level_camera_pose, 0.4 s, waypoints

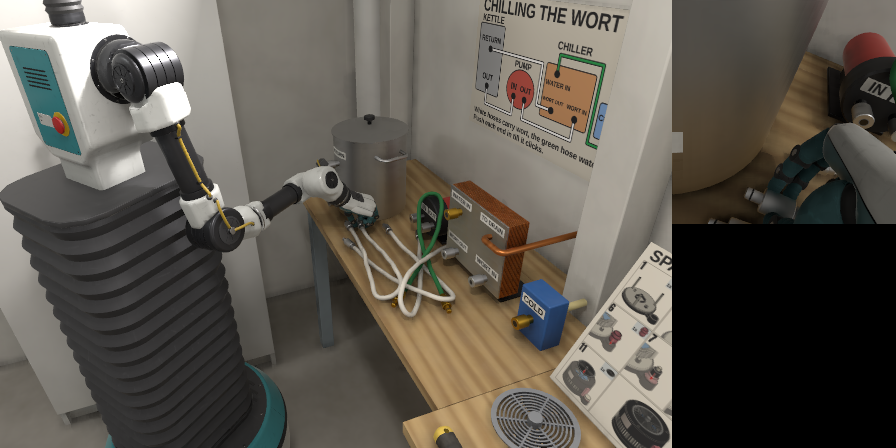R 32 698 1181, -1 96 29, 98 -4 19, 14, tips 15 31 124, 23 60 125, 5 60 125, -9 40 59, -21 39 54. Base. Camera 726, -3 51 86, 100 5 0
R508675545499596529598496519014t500500500i500500500m500500500r500500500l500500500 B500500500

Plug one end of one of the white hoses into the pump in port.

R507671542495595531600505498000t503525490i498486495m500489495r499501498l500502497
